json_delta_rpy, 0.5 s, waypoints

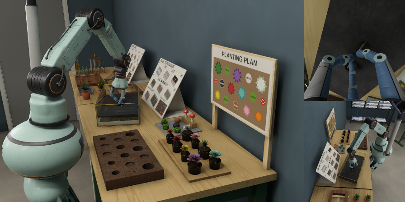R 353 382 70, -14 5 -99, 95 -27 -15, 15, tips 0 -9 140, 19 3 145, -19 4 145. Base. Camera 60 -1293 626, 27 91 -32, 95 -30 -4

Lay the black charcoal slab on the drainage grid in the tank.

{"arm": {"position": {"x": 0.2, "y": 0.2, "z": -26.3}, "rotation": {"roll": 0.1, "pitch": -0.2, "yaw": 0.0}, "grip": 0.00, "thumb": {"thumb_x": 0.0, "thumb_y": -0.6, "thumb_z": 0.1}, "index": {"index_x": -17.8, "index_y": -2.7, "index_z": -8.1}, "middle": {"middle_x": 17.8, "middle_y": -2.5, "middle_z": -7.9}}, "base": {"forward": -0.1, "left": 0.0, "turn_left": 0.0}}
